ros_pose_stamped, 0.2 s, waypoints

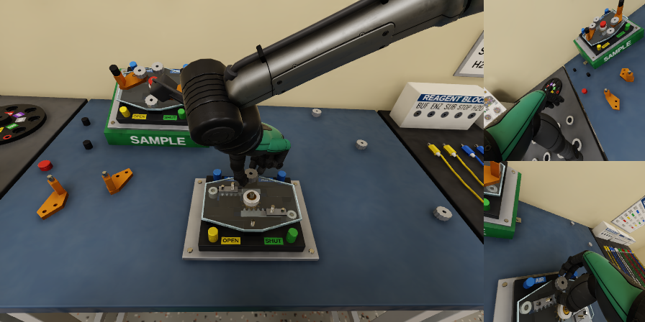R 455 -134 72, 2 -2 -100, 60 -80 3, 27, tips 14 25 124, 24 68 125, 6 68 125, -10 43 56, -22 42 51. L 496 346 154, 0 0 -100, -99 17 0, 96, tips 15 12 123, 21 -106 124, 4 -106 125, -13 -107 122, -28 -104 102. Base. Head -16 32. Camera 175 -23 380, 69 -23 -68, -26 -96 6
right_pose: {position: {x: 0.4545, y: -0.1335, z: 0.0717}, orientation: {x: 0.948, y: 0.317, z: 0.005, w: 0.014}}
right_gripper: {position: 0.0275}
right_thumb: {thumb_x: 0.0139, thumb_y: 0.0253, thumb_z: 0.1239}
right_index: {index_x: 0.0237, index_y: 0.0677, index_z: 0.1249}
right_middle: {middle_x: 0.0057, middle_y: 0.0678, middle_z: 0.1253}
right_ring: {ring_x: -0.0101, ring_y: 0.0432, ring_z: 0.0559}
right_little: {little_x: -0.0219, little_y: 0.0419, little_z: 0.0511}
left_pose: {position: {x: 0.4962, y: 0.3463, z: 0.1535}, orientation: {x: -0.645, y: 0.764, z: -0.001, w: 0.000}}
left_gripper: {position: 0.0960}
left_thumb: {thumb_x: 0.0150, thumb_y: 0.0121, thumb_z: 0.1230}
left_index: {index_x: 0.0211, index_y: -0.1057, index_z: 0.1242}
left_middle: {middle_x: 0.0039, middle_y: -0.1064, middle_z: 0.1255}
left_ring: {ring_x: -0.0125, ring_y: -0.1069, ring_z: 0.1215}
left_little: {little_x: -0.0281, little_y: -0.1044, little_z: 0.1022}
base: {forward: 0.0000, left: 0.0000, turn_left: 0.000}
head: {pan: -0.273, tilt: 0.558}

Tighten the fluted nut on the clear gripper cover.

right_pose: {position: {x: 0.4544, y: -0.1343, z: 0.0711}, orientation: {x: 0.827, y: 0.562, z: 0.009, w: 0.012}}
right_gripper: {position: 0.0294}
right_thumb: {thumb_x: 0.0143, thumb_y: 0.0242, thumb_z: 0.1234}
right_index: {index_x: 0.0238, index_y: 0.0690, index_z: 0.1249}
right_middle: {middle_x: 0.0057, middle_y: 0.0691, middle_z: 0.1253}
right_ring: {ring_x: -0.0101, ring_y: 0.0427, ring_z: 0.0579}
right_little: {little_x: -0.0219, little_y: 0.0414, little_z: 0.0531}
left_pose: {position: {x: 0.4964, y: 0.3459, z: 0.1537}, orientation: {x: -0.645, y: 0.764, z: 0.000, w: 0.001}}
left_thumb: {thumb_x: 0.0150, thumb_y: 0.0120, thumb_z: 0.1231}
left_middle: {middle_x: 0.0039, middle_y: -0.1063, middle_z: 0.1255}
head: {pan: -0.275, tilt: 0.556}
